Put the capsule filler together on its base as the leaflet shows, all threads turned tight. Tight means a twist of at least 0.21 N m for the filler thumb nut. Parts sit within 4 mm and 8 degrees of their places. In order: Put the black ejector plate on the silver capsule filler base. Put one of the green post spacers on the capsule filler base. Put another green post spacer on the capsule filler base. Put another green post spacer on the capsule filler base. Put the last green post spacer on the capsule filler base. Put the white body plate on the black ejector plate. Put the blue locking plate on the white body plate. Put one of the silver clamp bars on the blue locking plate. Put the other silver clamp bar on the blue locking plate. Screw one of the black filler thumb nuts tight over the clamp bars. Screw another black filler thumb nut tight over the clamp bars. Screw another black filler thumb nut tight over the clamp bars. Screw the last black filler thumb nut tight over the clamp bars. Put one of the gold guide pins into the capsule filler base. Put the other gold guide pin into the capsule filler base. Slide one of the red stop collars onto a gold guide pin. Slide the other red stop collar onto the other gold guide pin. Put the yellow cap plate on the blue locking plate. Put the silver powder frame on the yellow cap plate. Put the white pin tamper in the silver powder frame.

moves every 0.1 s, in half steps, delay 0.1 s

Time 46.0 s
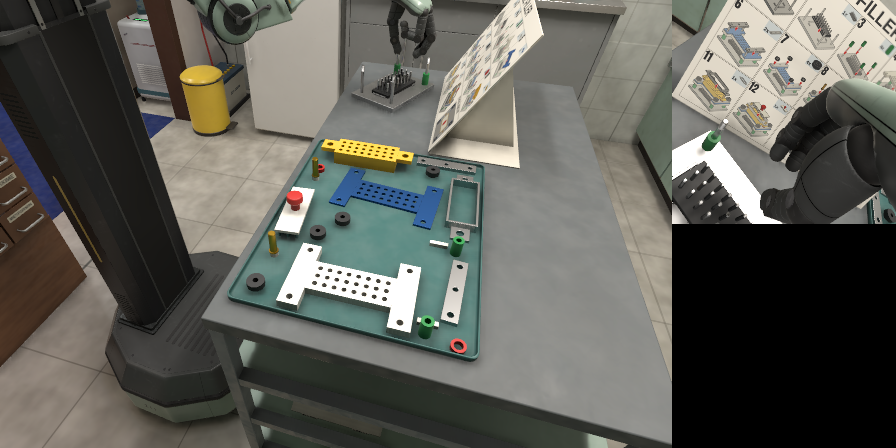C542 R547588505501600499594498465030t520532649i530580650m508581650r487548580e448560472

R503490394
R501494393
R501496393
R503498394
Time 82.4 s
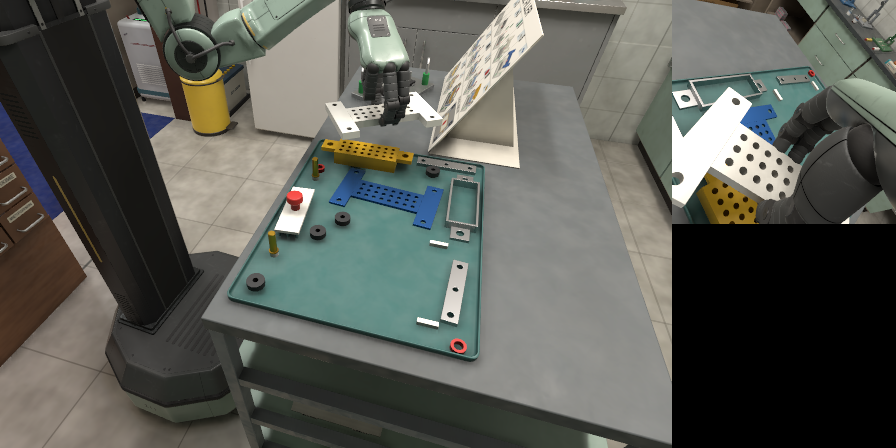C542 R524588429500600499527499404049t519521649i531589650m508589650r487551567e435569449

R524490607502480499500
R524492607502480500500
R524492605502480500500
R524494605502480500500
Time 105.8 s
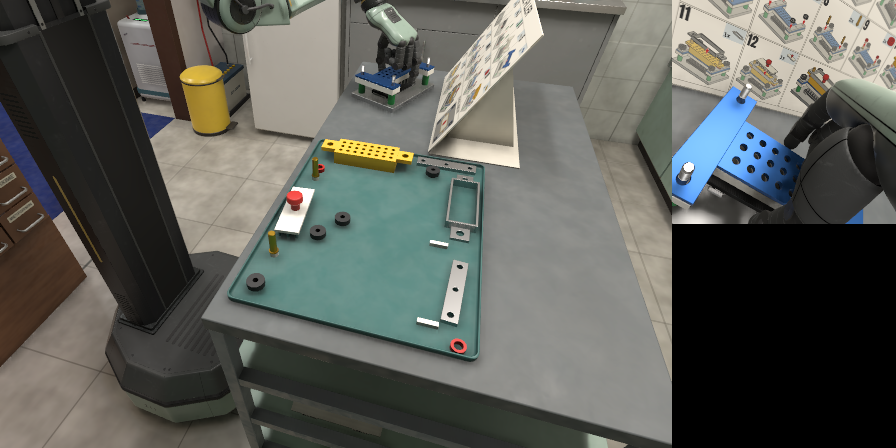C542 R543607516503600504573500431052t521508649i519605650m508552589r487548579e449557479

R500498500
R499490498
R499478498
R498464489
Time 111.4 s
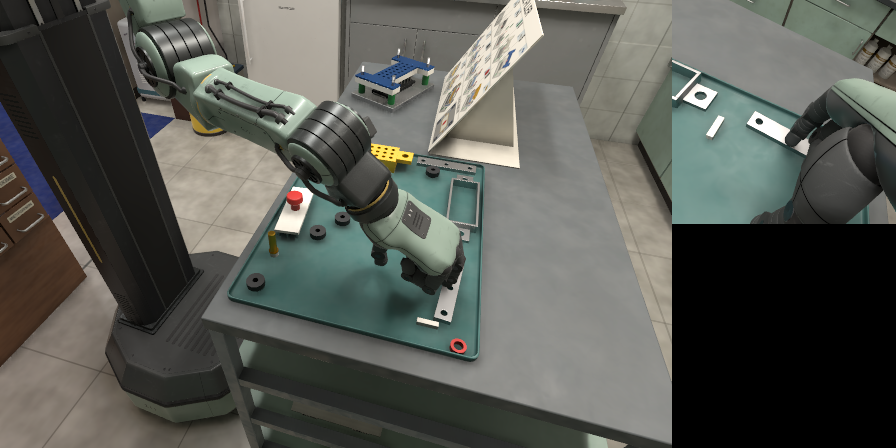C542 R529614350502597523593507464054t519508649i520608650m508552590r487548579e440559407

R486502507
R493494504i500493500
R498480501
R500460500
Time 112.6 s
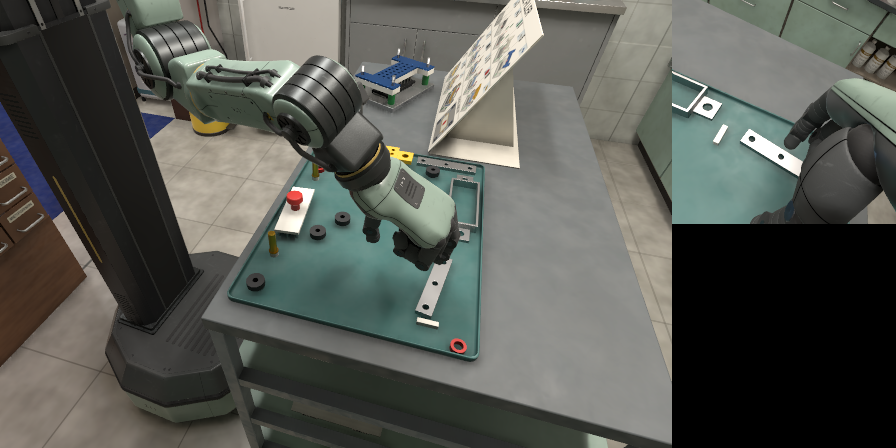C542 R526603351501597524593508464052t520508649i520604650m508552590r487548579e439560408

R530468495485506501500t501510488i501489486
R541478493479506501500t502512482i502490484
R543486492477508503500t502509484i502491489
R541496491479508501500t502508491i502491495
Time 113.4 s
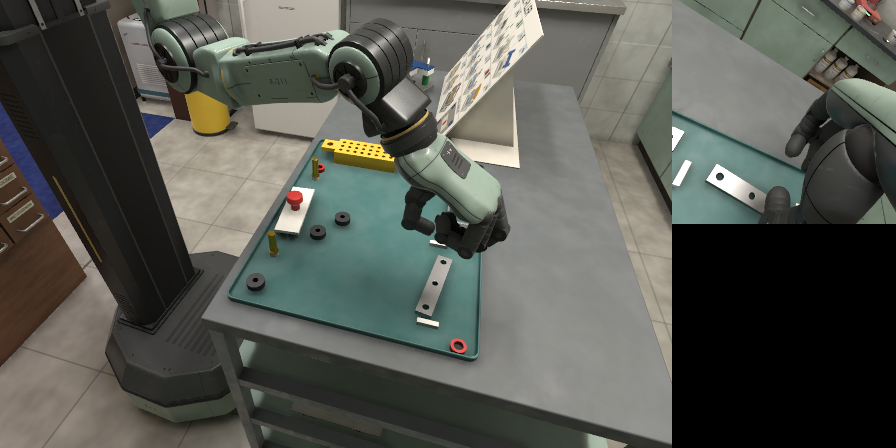C542 R539598347499600501589501455020t522528629i523582631m508552590r487548579e446558411

Rt500498500i500499500m500501500r500500501
Rt500501500m500501500
R500502500t500503499i500498499m500501500r500501500
R498518500t500501500i500501500m500499500r500501500
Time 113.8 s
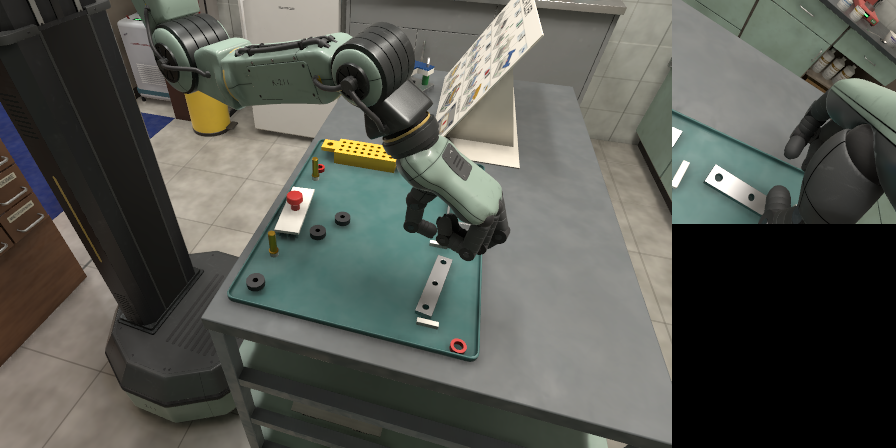C542 R539599347500600500589500455019t522528629i523580630m508553589r487548580e446558412

R498538500t500501500i500501500m500499500
R498560500t500501500
R500574500r500499500
R500572500
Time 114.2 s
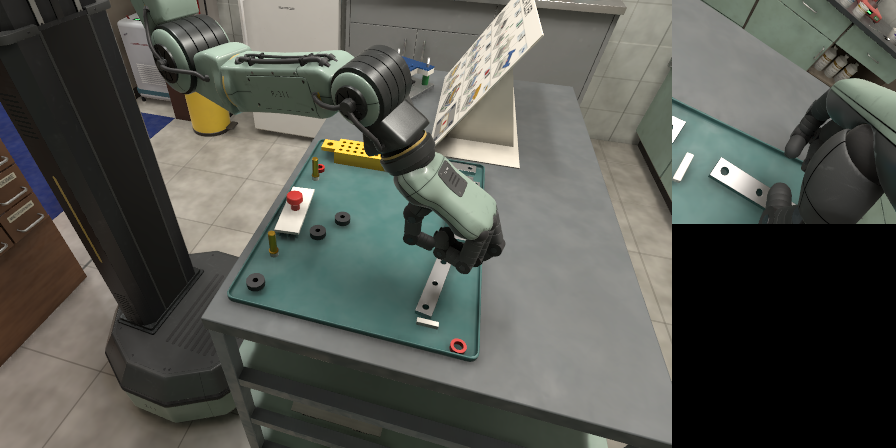C542 R539607347499600500589500455017t522531629i523581630m508552589r487549580e445559412

R500558500
R498542500
R498530501
R500514502
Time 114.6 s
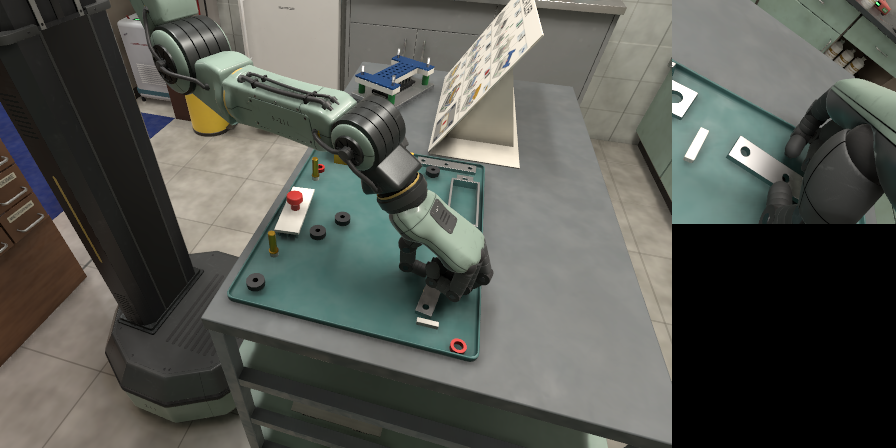C542 R539620347499600500589501455016t522532629i523581630m508552589r487548580e445559412

hold
hold
Rt500503500i500497501
R500502500t500505500i500496501
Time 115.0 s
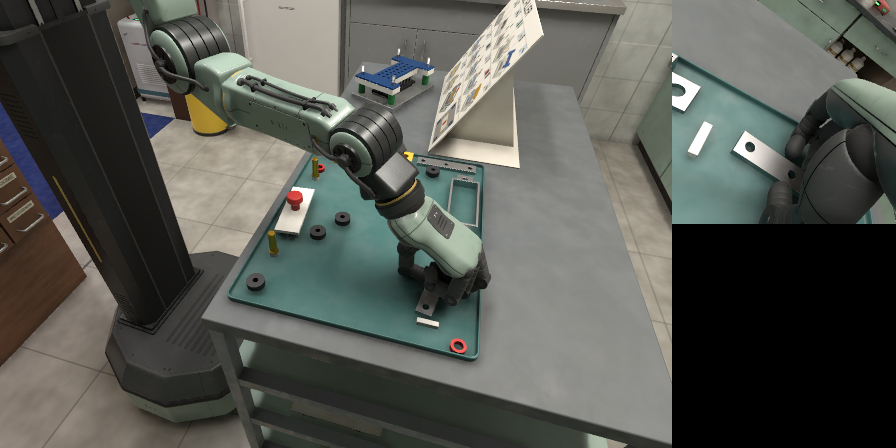C542 R539621347500600500589500454016t522532629i523581630m508552589r487548580e444559413

Ri500496501
Rt500501500i500495500
Rt500497500i500495500
Rt500497500i500500501
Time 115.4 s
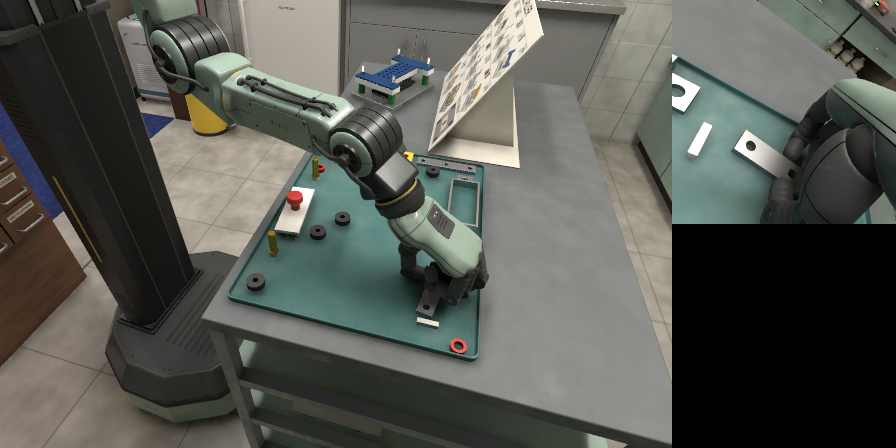C542 R539621347500600500589500455010t522535629i523576630m508552589r487548580e444559413

Rt501505498i501496498m500500499r500500498
Rt501512495i502491495m500500496r500500496
Rt502517493i503486493
Rt501514494m500500496r500500496
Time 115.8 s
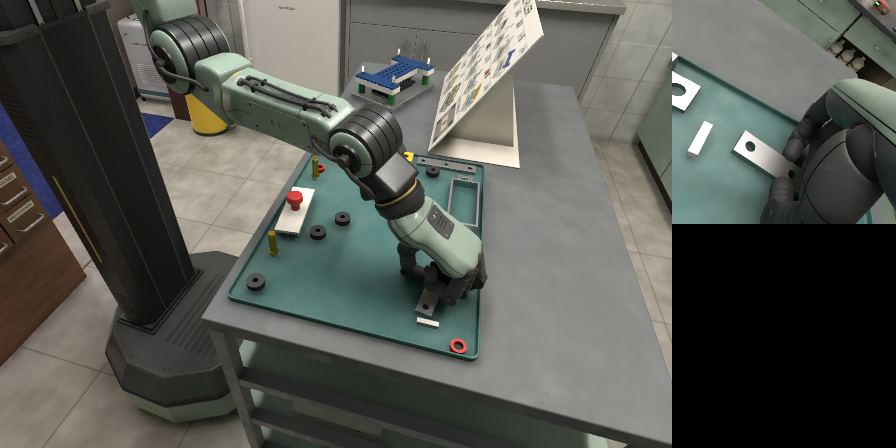C542 R539622347500600500589500455008t522536628i524574629m508552587r487548577e444559413

Rt501516494i502485493m500500496r500500497
Rm500500496r500500497
R502494500500498500500m500500496r500501497
R501482502t502515493i503484492m500500496r500501497
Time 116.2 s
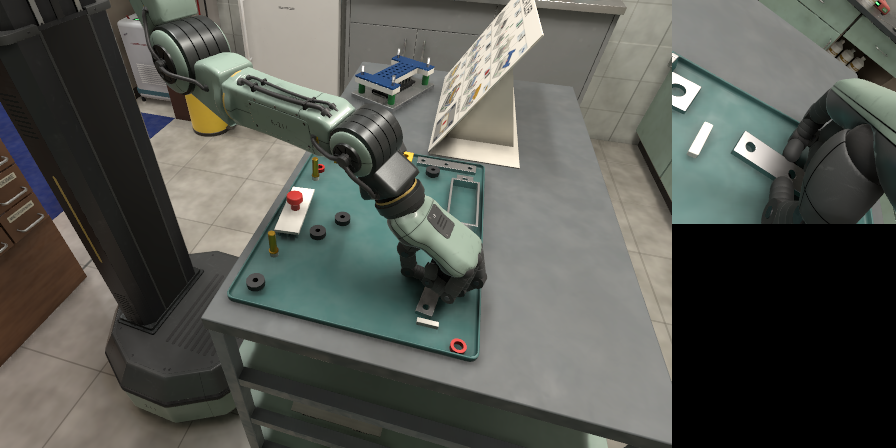C542 R538621347500600500589500455008t522537629i524574630m508552582r487548573e444559413

R501468513500498500500
R502460533500494500500m500500497r500501497
R505460557500488500500
R507466580500484500500t502516492m500501498r500501498
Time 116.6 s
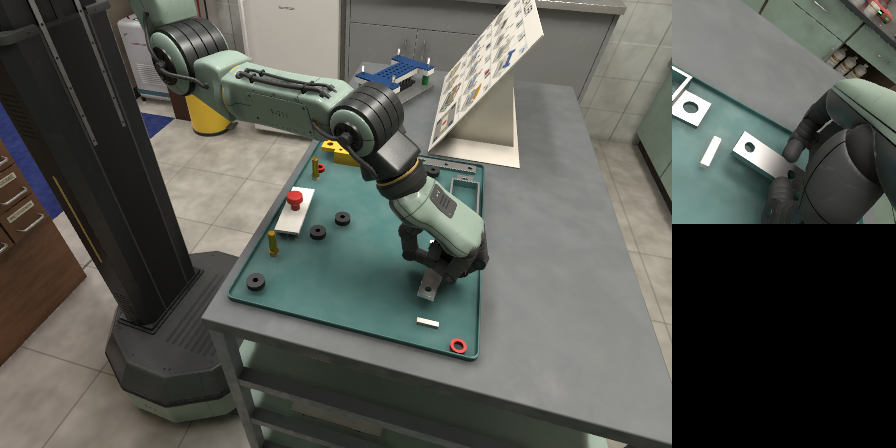C542 R539615352500600500591500458008t522536629i524574630m508552578r487550570e443560415

R510472595500480500500r500501498
R510474603502478500500
R509472607502478500500
R511472608502478500500
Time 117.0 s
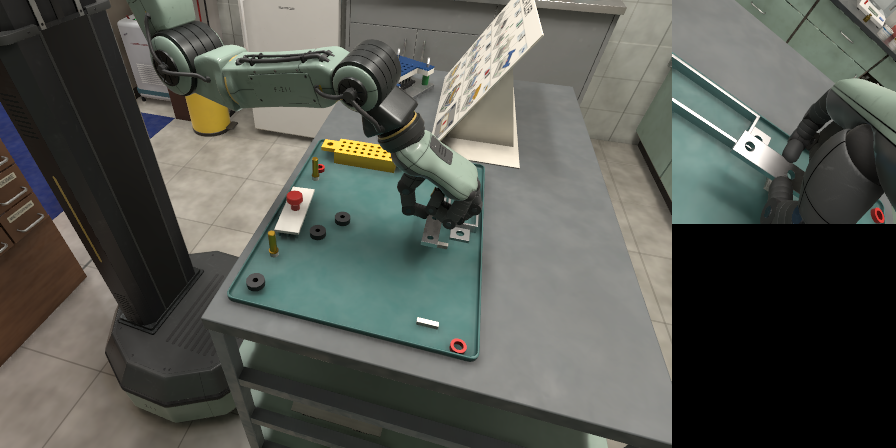C542 R541608373500600499596500472008t523536629i524574630m508553577r487551567e440564423

R511474608502478500500
R511476608502478500500
R511476610502478500500
R511476610502478500500
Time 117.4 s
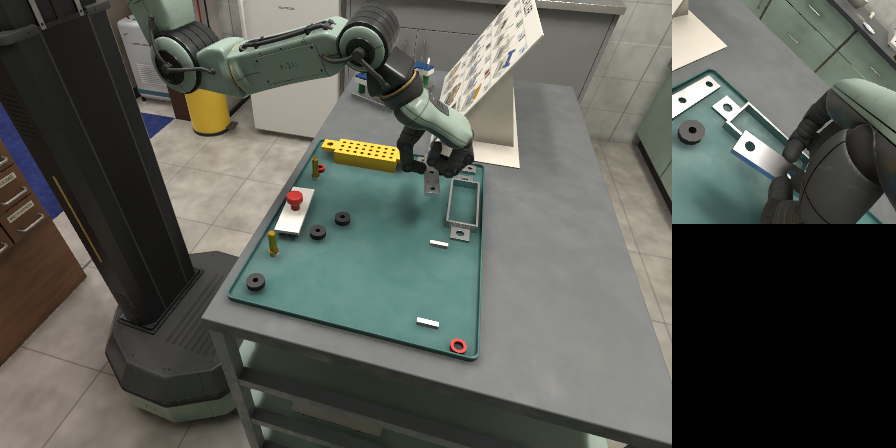C542 R543603397500600499599500488008t523536629i524574630m508553577r487551567e437567430

R509476609502476500500
R509478609502476500500
R511480610502478500500
R511482610502478500500
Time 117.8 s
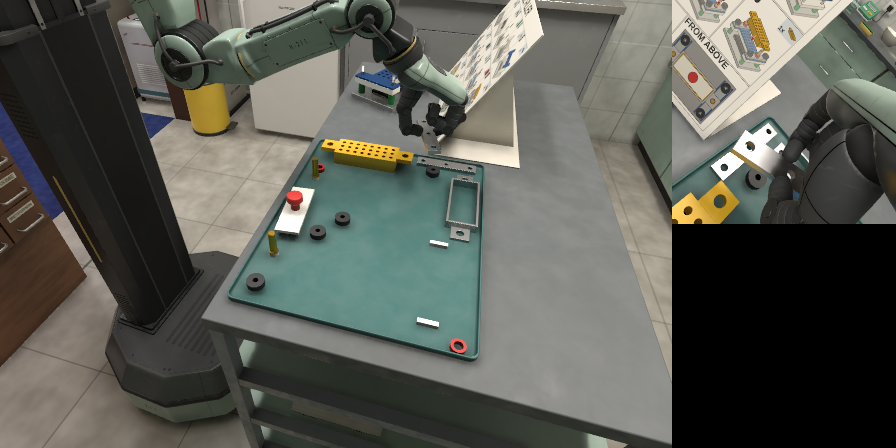C542 R545598421500600499600500505008t523536629i524574630m508553577r487551567e437568436

R511484610502478500500
R511486610502478500500
R512490610502476500500
R512492610502476500500
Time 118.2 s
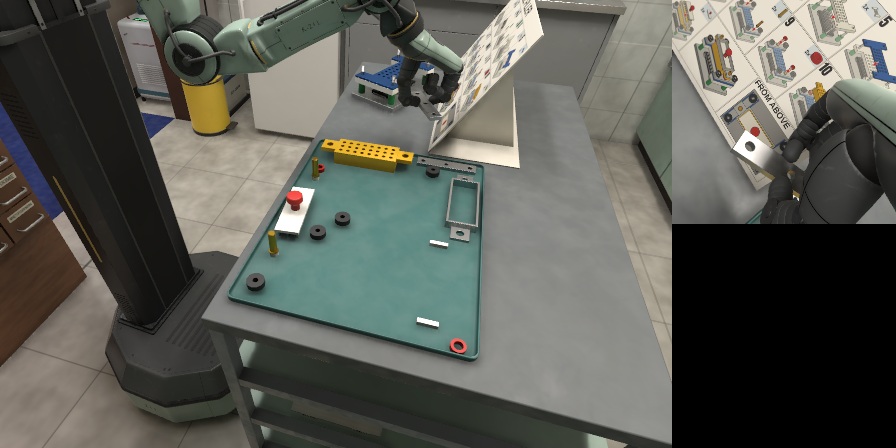C542 R547595445500600499598500522008t523536629i524574630m508553577r487551567e438567442

R511492610502478500500
R509494609502478499500
R511496610502478499500
R511496610500478500500
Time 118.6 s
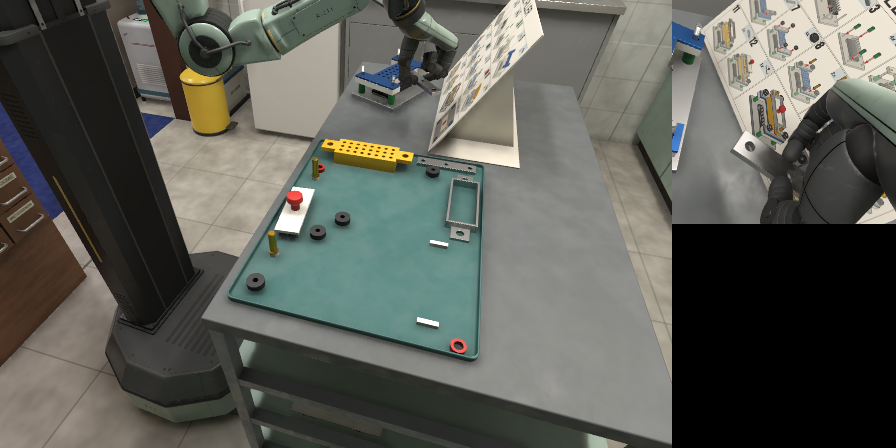C542 R550594470500600500592500539008t523536629i524574630m508553577r487551567e443566448

R511498610500478500500
R511498610502476499500
R511500610502476499500
R509500609502478500500
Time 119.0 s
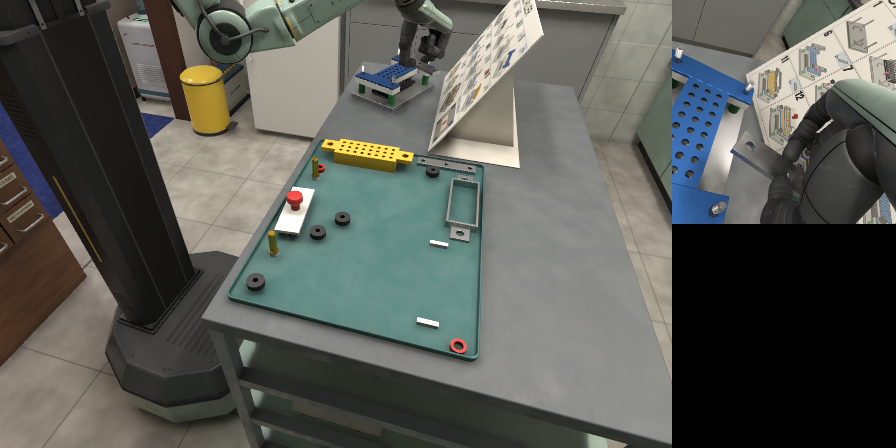C542 R552594494500600499584501554008t523536629i524574630m508553577r487551567e449563455

R511500610502478500500
R511502608502478499500
R509502599502480499500
R506504584500484498500
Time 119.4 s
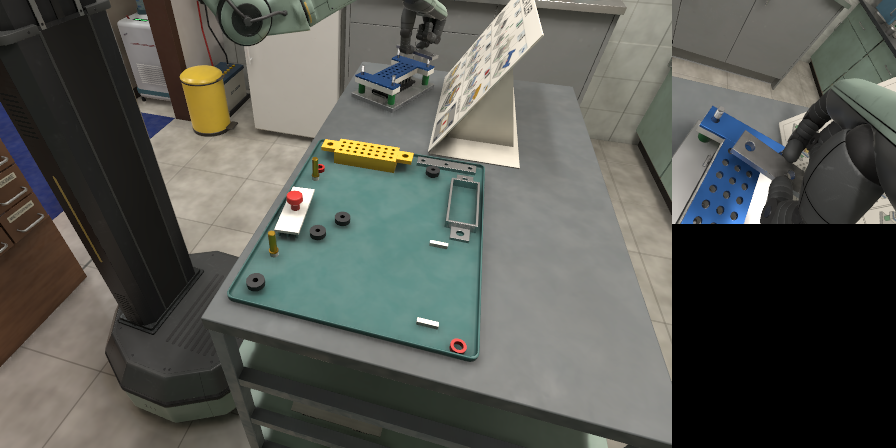C542 R554595518499600499574501568008t523536629i524574630m508553577r487551567e456558464

R505510563500488498500
R505516538502492499500
R504514517502496499500
R501508506
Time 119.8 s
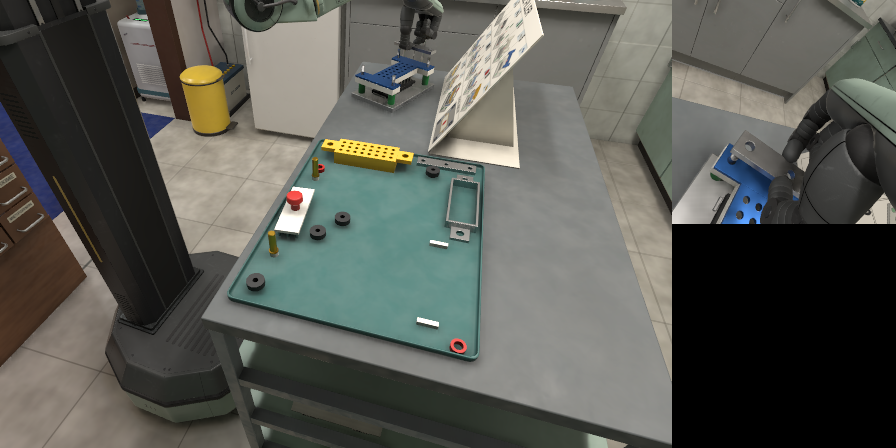C542 R555598530500600499568501573008t523536629i524574630m508553577r487551567e461553470

hold
hold
R500498498502498500500
R500500498501496502500
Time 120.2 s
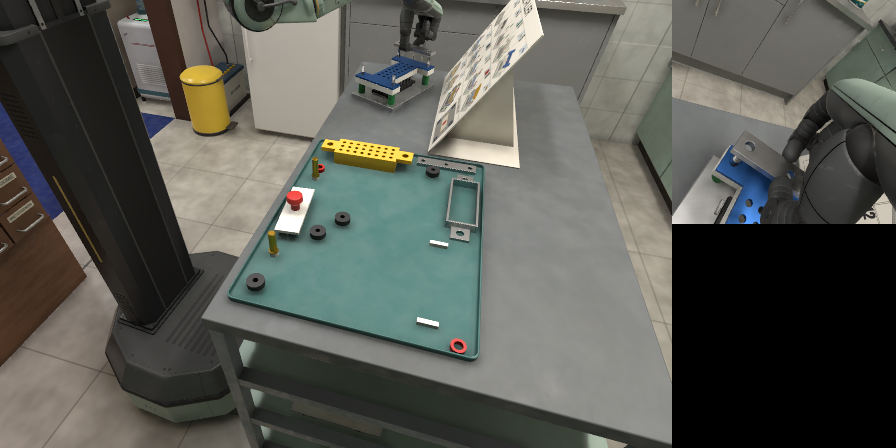C542 R555598531500600500568500574008t523536629i524574630m508553577r487551567e461553470

R502502499500496502500
R502502500500496502500
R500504500
R498506500t500516492m500501499r500501500
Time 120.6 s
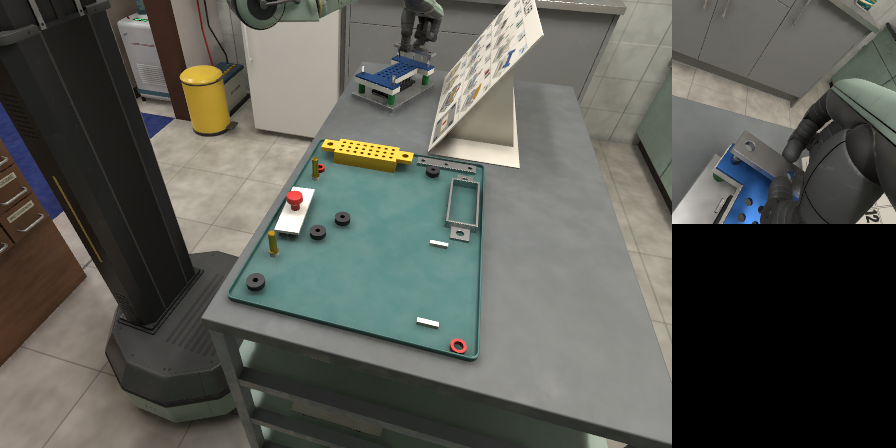C542 R556599531498600500565501576008t523536629i524574630m508553577r487551567e462552470

R498508500
R500506500
R500506500
R500508500
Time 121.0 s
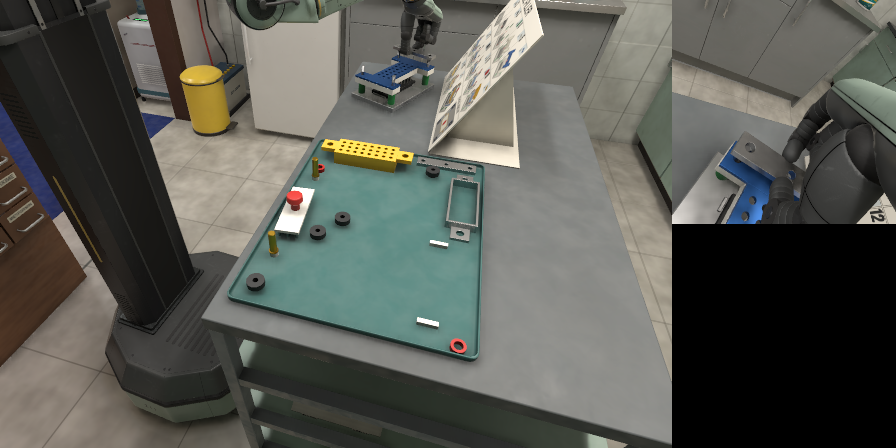C542 R555601531498600500565501576009t522536629i524574630m508554576r487552567e462552470

hold
hold
hold
hold
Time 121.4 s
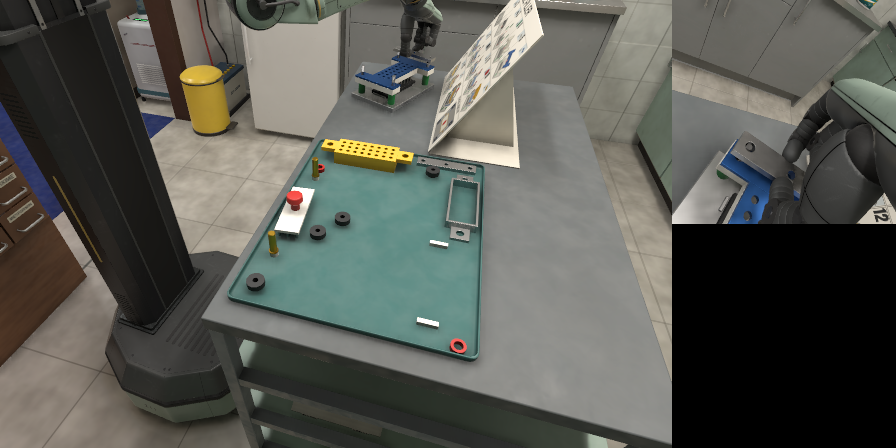C542 R556602531498600500565501576009t522537629i524574630m508554576r487552567e462552470

hold
R500510498
R500520498
R500520500
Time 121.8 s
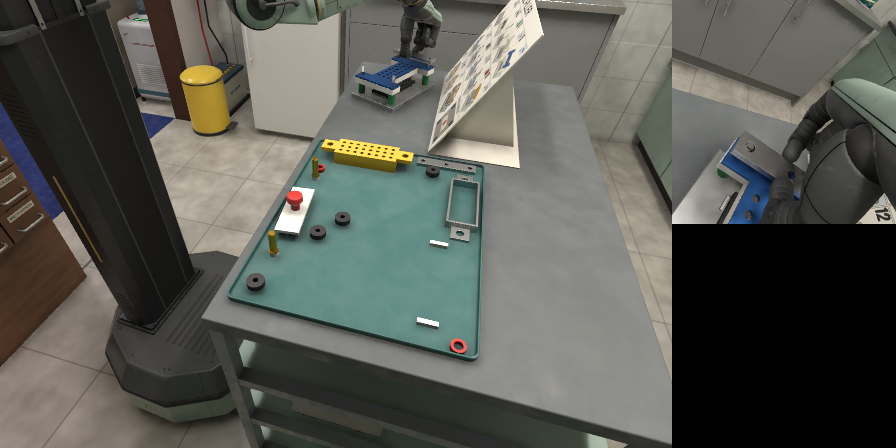C542 R556603531498600500565501576009t522537629i524574630m508554576r487552567e462552470

R500516500
R500510498
hold
hold
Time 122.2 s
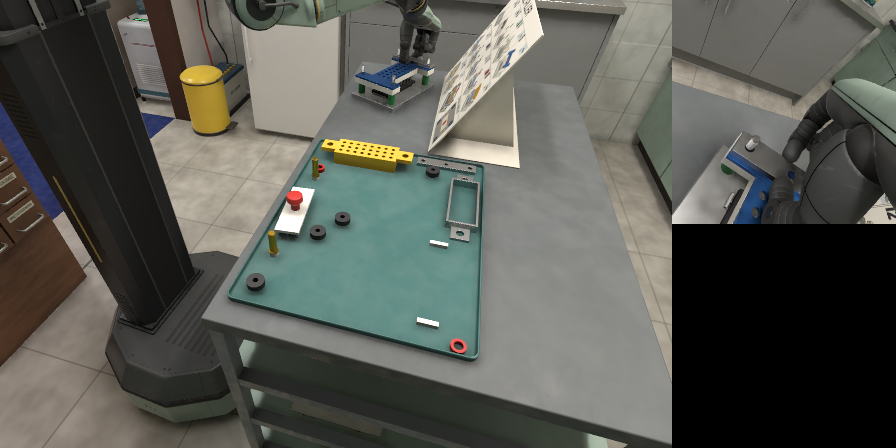C542 R556606531498600500565501576009t522537629i524574630m508554576r487552567e462553470

Rt501508496i502492496
Rt500499500i500499500
Ri500501500
R498500500
Rt500499500i500501500
R500500500t500498500i500501500
Rt500496500i500503500
Rt500497500
Rt500499500i499503500
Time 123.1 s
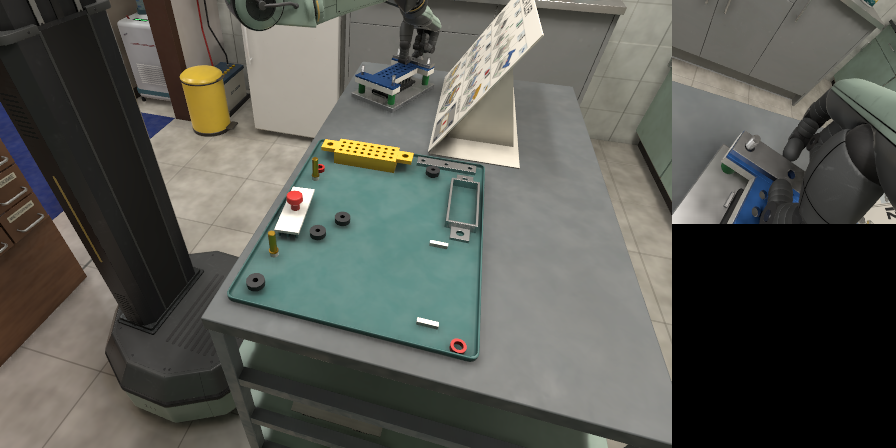C542 R556606531498600500565501576013t522533629i524577630m508554576r487552567e462553470

Rt500501500i499502500m500499502r500499502
Rm500499507r500498506
R500498500t500501500r500497508
Rm500500507r500497508
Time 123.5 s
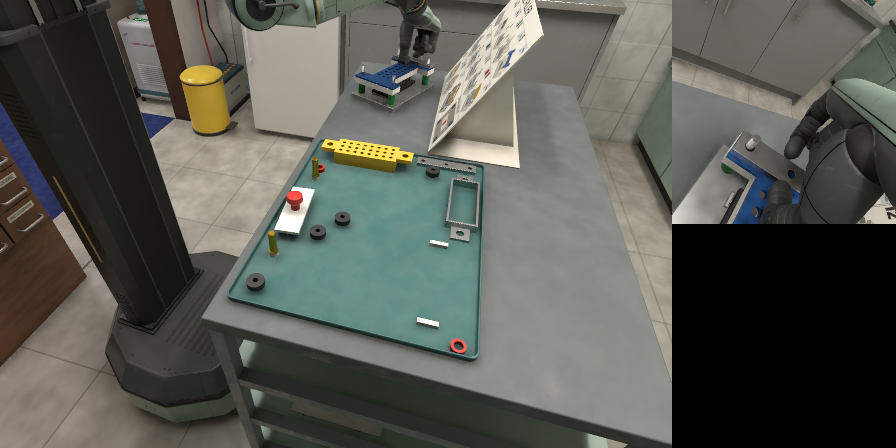C542 R556606531498600500565501576015t522533629i523580631m508553580r487550571e462553470

R500498500m500500507r500499506
R500494500m500499506r500500504
R500486500
R500480500m500500502r500500502
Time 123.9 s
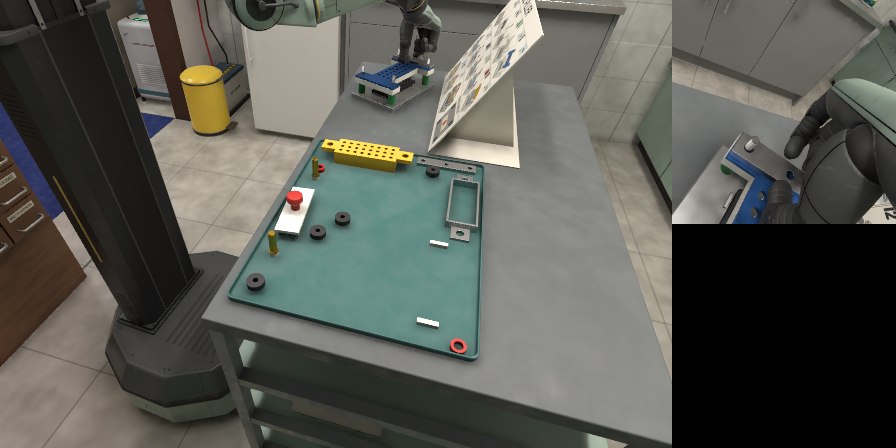C542 R556605531498600500565501576014t522533629i523580631m508552588r487548578e462553470

R500478500r500500501
R500484500
Ri500499500
hold
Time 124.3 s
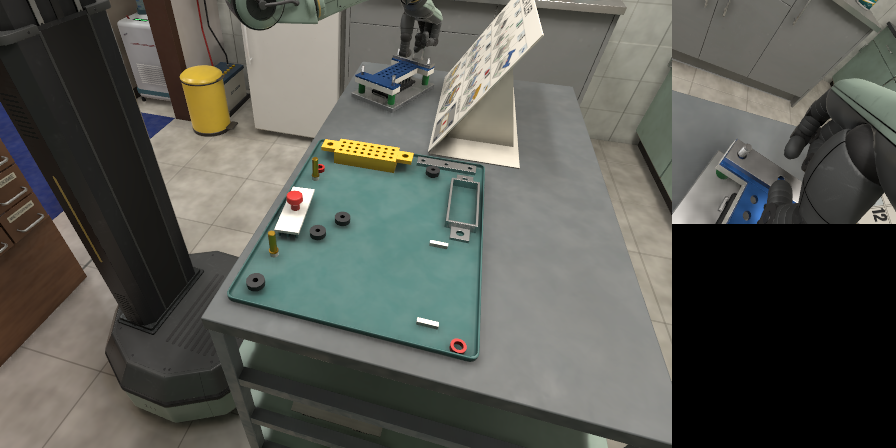C542 R556602531498600500565501576014t522533629i523580631m508553589r487548580e462552470

hold
R500496500
R500492500
hold
hold
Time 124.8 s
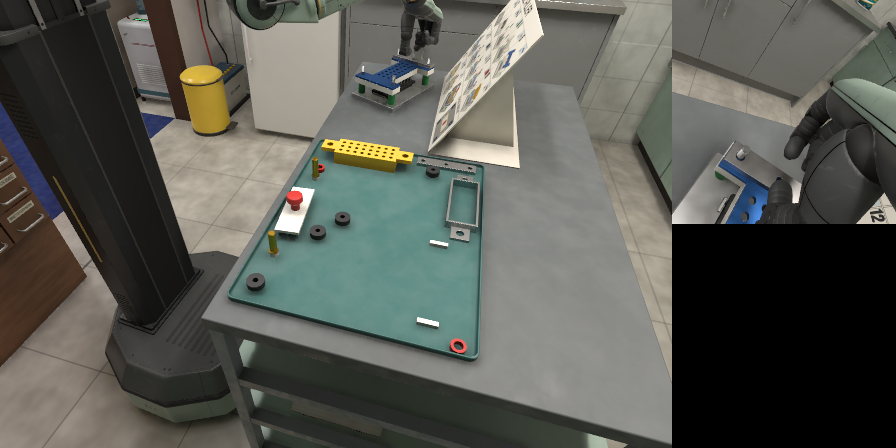C542 R556601531498600500565501576014t522533629i523579631m508553589r487548580e462552470

hold
Rt500499501i500502502m500500501
Rt501492510i499511512m499500513
R498498500t501479519i500526519m498517541
Rt500463518i503539515m499543555
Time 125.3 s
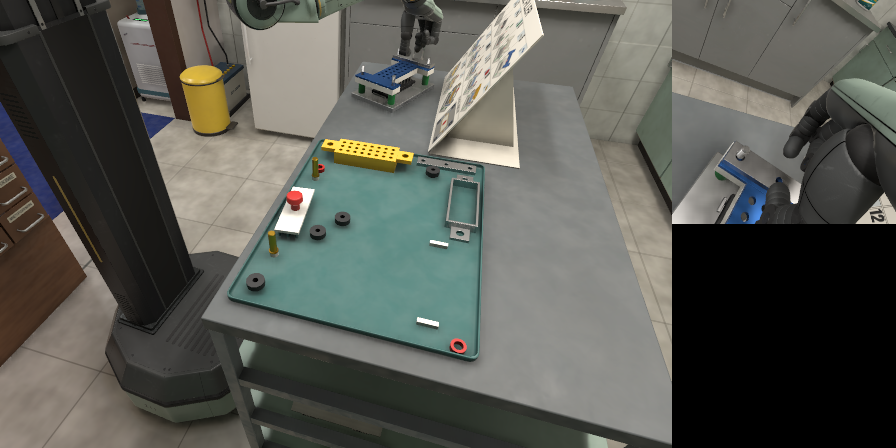C542 R556601531498600500565501576021t523529634i522586639m507552597r487548580e462552470

Rt499467510i506533506m501568545
Rt497474501i506515501m502550522
Rt497488498i506505499m502531503
Ri503502499m501514499
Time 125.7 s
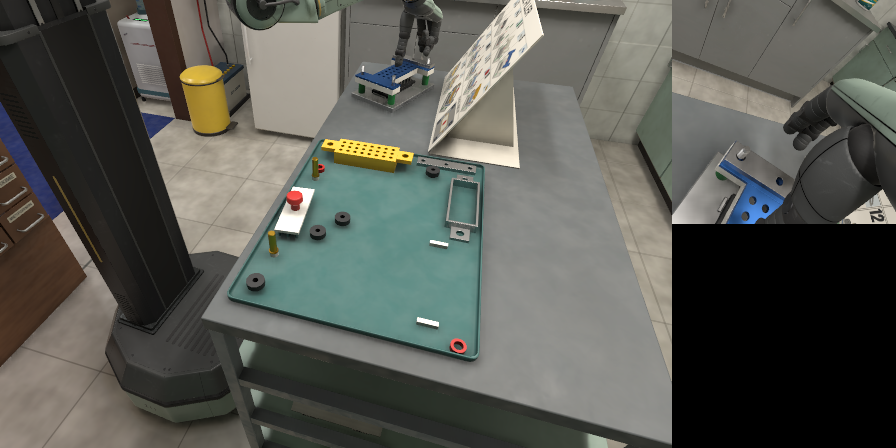C542 R555600531498600500565501576109t521491648i528623650m508615651r487548580e462552470

hold
Rm500505500
hold
hold
R501482496t500508501i501500499m500496500
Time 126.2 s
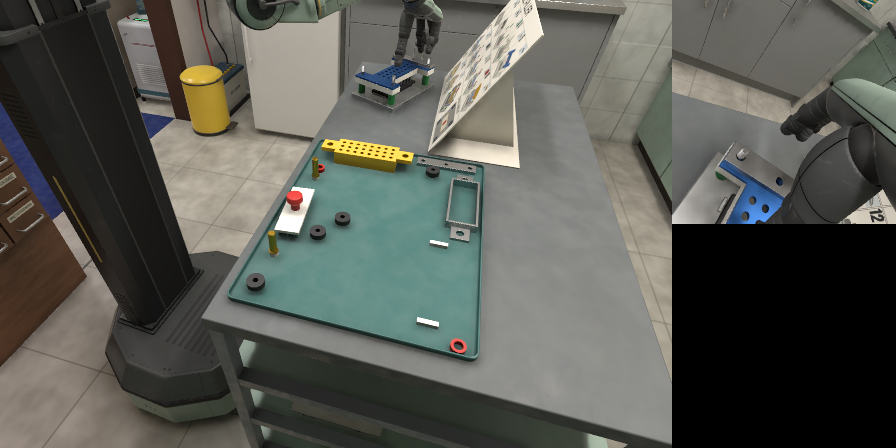C542 R555600531498600500565501576115t519487647i530620651m508626650r487548580e462552470

R501466488500502500500t500511501i501496499m500492500
R499456469500506500500t500513501i501494499m500489500
R496458448502512500500t500511500i500494498m500489500
R496460425502516499500t500511500i500493499m500489500
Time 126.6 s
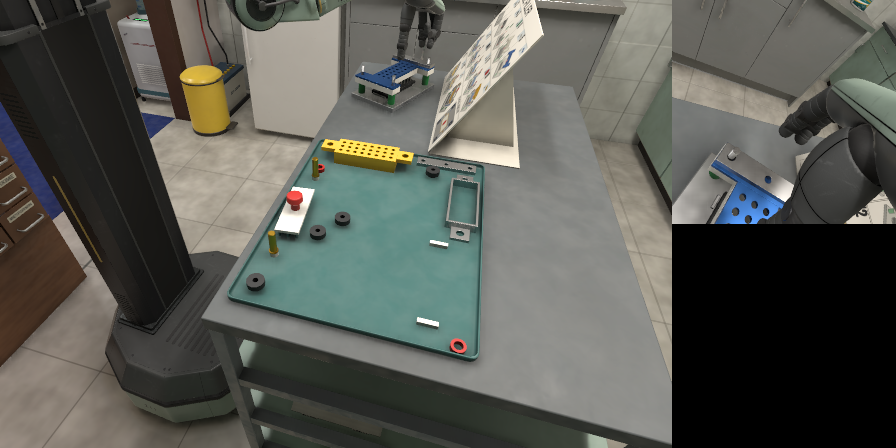C542 R555594527499600500567501574100t520498649i531615651m508618650r487548580e462553469

R493462408500520500500t500511500i500492500m500489500
R495464400500522500500t500511500i500490500m500489500
R496466396500524500500t500512500i500489500m500489500
R494470396500524500500t500510500i500489500m500489500
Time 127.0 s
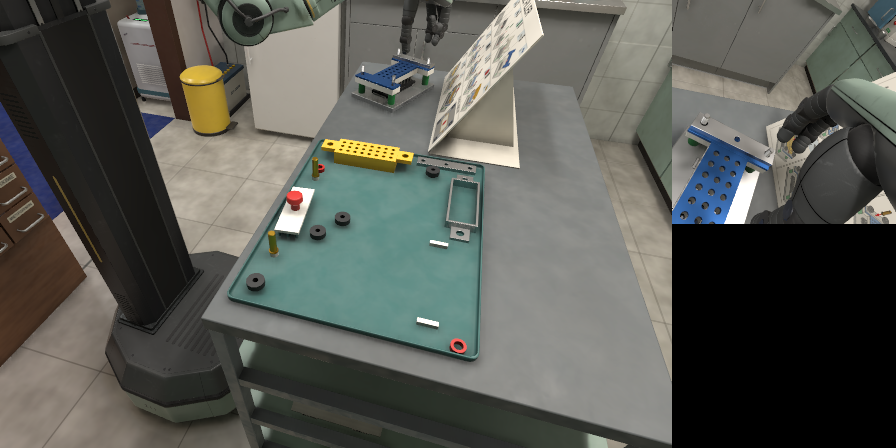C542 R555585509500600502577499564075t520511649i531605650m508605650r487548580e457558461

R494470396500524500500t500509500i500489500m500489500
R495472394498524500500t500508500i500489500m500489500
R495474394498524500500t500508500i500489500m500489500
R495476394498524500500t500509500i500489500m500489500
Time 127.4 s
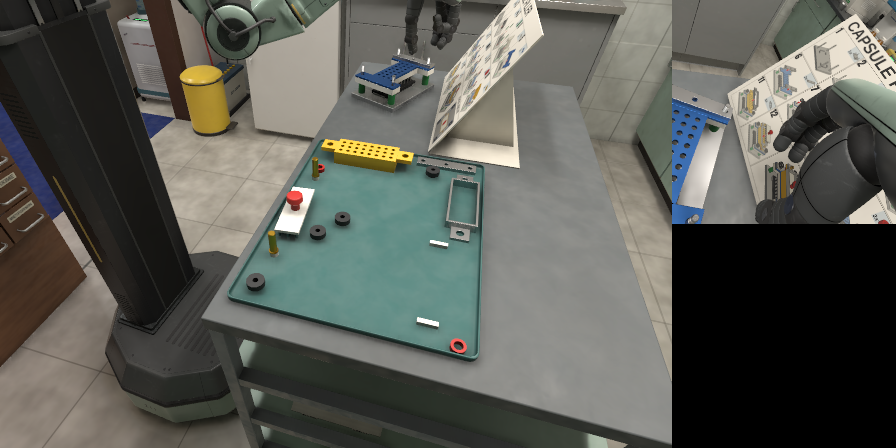C542 R553579486502600503587497549050t520522649i531592650m508591650r487548580e453561453

R495480394500524500500t500509500i500489500m500489500
R495484392500524500500t500510500i500489500m500489500
R493486391498526500500t500510500i500495500m500495500
R495488392499526498500t500504500i500495500m500495500
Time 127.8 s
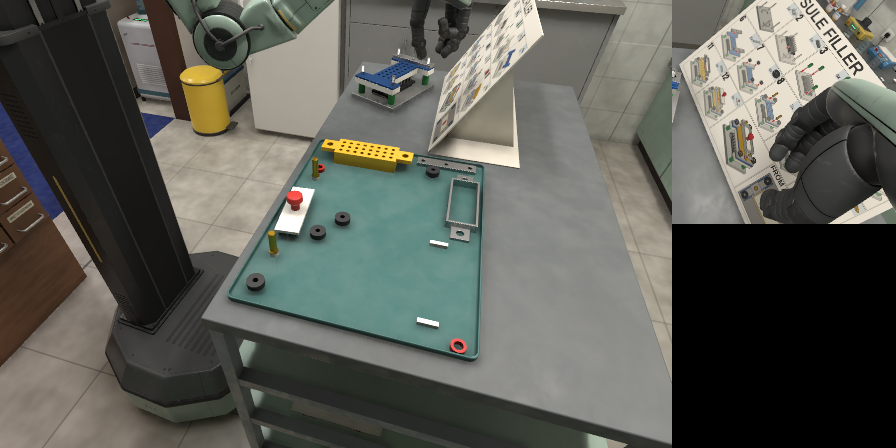C542 R552574463503600503595496532026t520533649i531578650m508577650r487548580e450563446

R495490394499524498500t500504500i500496500m500497500
R493498393498524500500t500502499i500497499m500498499
R494508396498524500500t501511497i499494498m500495498r500500497
R497526411498520500500t500501500i500499500m500499500r500500501
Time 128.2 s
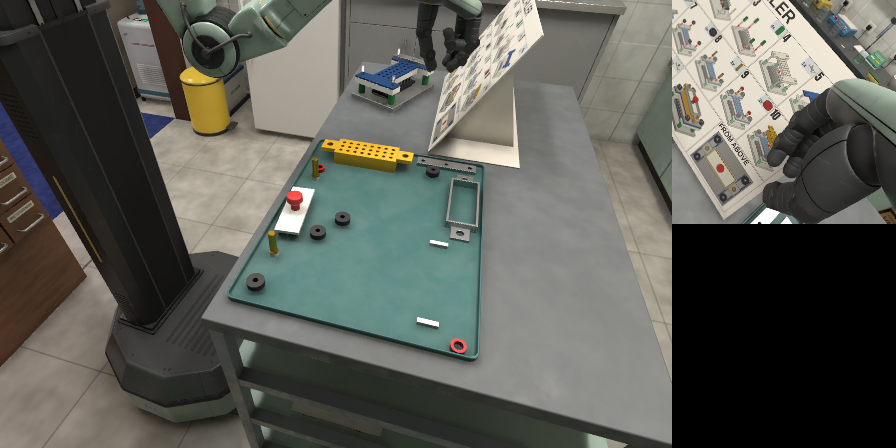C542 R551572439505600502599495514014t520539649i531572650m508572650r487548580e448564440

R497542429498516500500t500505499i500498500m500498500r500500499
R498564450499512498500t500508498i499496499m500496499r500501497
R498582465499510498500t499497501i500501501m500501501r500500501
R498582475498506500500r500500502
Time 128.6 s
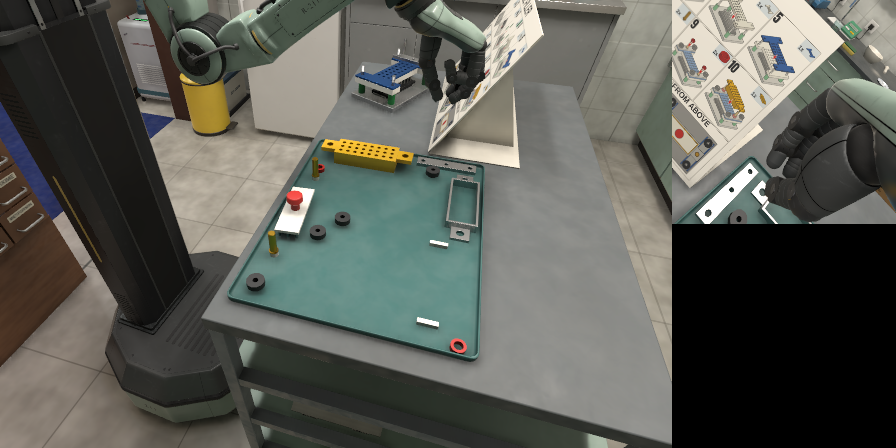C542 R550581423506600501600494501004t520546647i530569649m508569649r487549578e443565436

R498572481498504500500i501504501
R500554490
R499538496
R499518498
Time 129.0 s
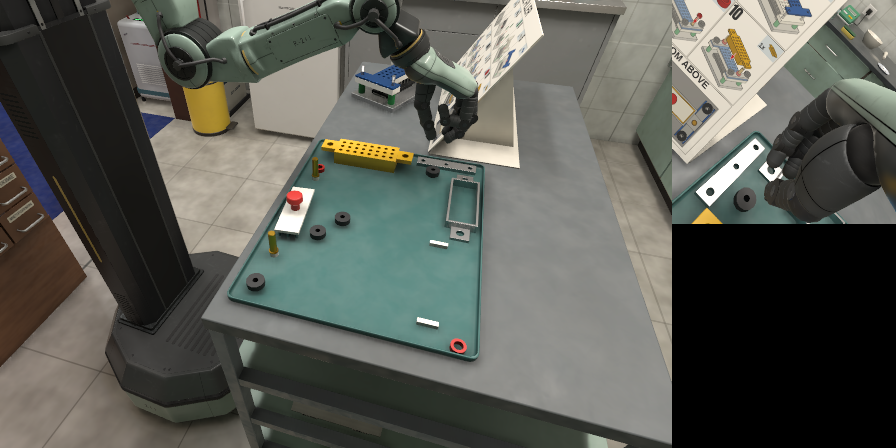C542 R550597418506600500600494497012t519541649i531571650m508571650r487549580e438567437

hold
R500500500
R500500500500502500500
hold
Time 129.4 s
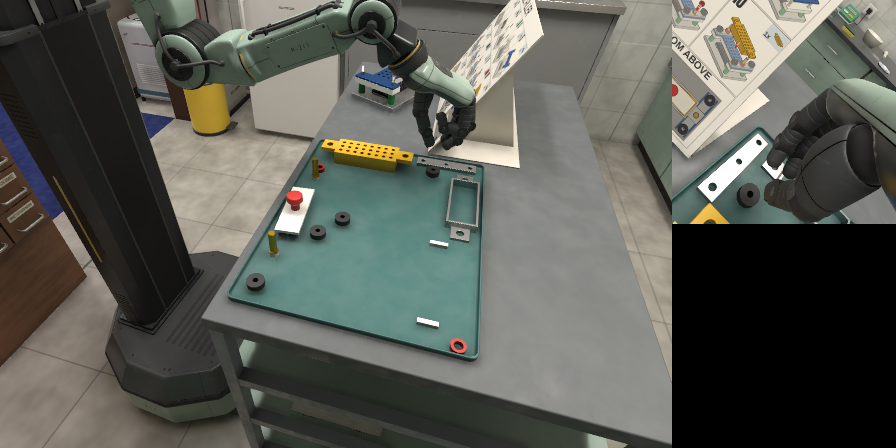C542 R550599418507600500600493497012t519540649i531572650m508571650r487549580e437568437

hold
R500518502
R502536500
R502550500
